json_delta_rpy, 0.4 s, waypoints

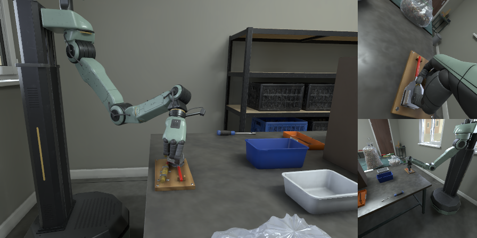R 481 -527 30, -5 6 -100, -34 -94 -4, 0, tips 21 43 128, 25 67 131, 8 54 76, -13 51 68. Base. Camera 316 -1266 361, 22 95 -22, 97 -22 1

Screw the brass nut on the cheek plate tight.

{"arm": {"position": {"x": 0.1, "y": -0.1, "z": -0.2}, "thumb": {"thumb_x": 1.9, "thumb_y": 3.9, "thumb_z": -1.0}, "index": {"index_x": 0.0, "index_y": -2.7, "index_z": -2.7}, "middle": {"middle_x": 0.0, "middle_y": 0.0, "middle_z": -0.1}, "ring": {"ring_x": 0.0, "ring_y": 0.0, "ring_z": -0.1}}}
